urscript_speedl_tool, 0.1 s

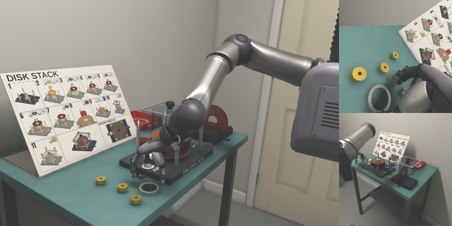R -35 347 629, 0 100 -1, -90 0 43, 64, tips 13 1 104, 20 78 105, 5 78 105, -8 34 55. Base. Camera 388, 1 27 96, 100 -5 0

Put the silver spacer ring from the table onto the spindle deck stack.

speedl(in_tool([0.000, 0.000, 0.000, 0.00, 0.00, 0.00]), a=5)
rq_move(52)
set_thumb([0.000, 0.000, 0.000])
set_index([0.000, 0.000, 0.000])
set_middle([0.000, 0.000, 0.000])
set_ring([0.000, 0.000, 0.000])
set_base([0.000, 0.000, 0.00])
